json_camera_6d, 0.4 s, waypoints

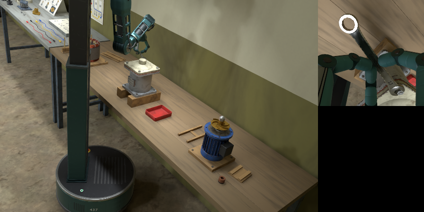R -133 -340 2032, -8 85 53, 74 40 -53, 7, tips 0 -7 136, 18 11 137, -6 4 137. Base. Camera 986, 13 -85 -51
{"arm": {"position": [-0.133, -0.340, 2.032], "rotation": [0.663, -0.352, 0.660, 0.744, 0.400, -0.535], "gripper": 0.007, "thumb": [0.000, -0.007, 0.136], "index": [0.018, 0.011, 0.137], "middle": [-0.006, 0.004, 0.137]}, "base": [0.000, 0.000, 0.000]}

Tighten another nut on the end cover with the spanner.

{"arm": {"position": [-0.089, -0.337, 2.040], "rotation": [0.926, -0.100, 0.365, 0.364, 0.498, -0.787], "gripper": 0.000, "thumb": [0.000, -0.005, 0.135], "index": [0.013, 0.008, 0.133], "middle": [-0.001, 0.001, 0.133]}, "base": [0.000, 0.000, 0.000]}
